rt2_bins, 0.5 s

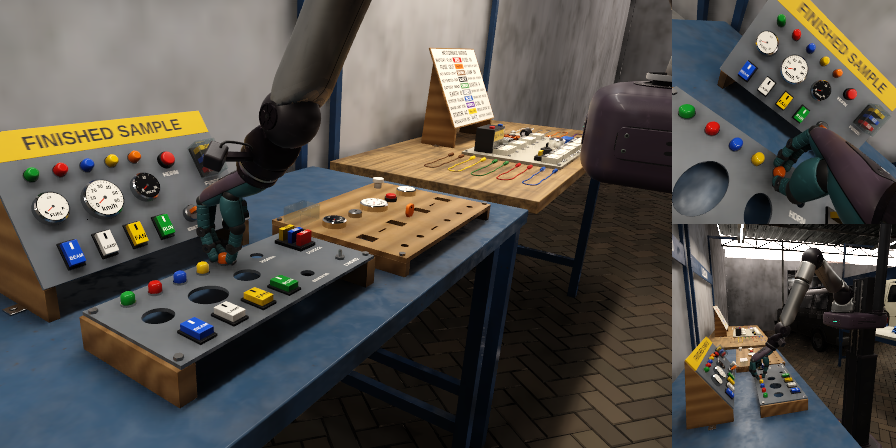R 594 188 34, -1 0 -100, 100 0 -1, 11, tips 14 33 125, 24 58 126, 6 60 125, -10 43 56, -22 42 51. Base. Camera 58 682 335, 53 -78 -33, -82 -57 4

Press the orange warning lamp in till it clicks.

0 130 128 142 128 128 128 185 129 122 128 128 135 128 128 133 128 129 126 132 128 127 130 128 128 128
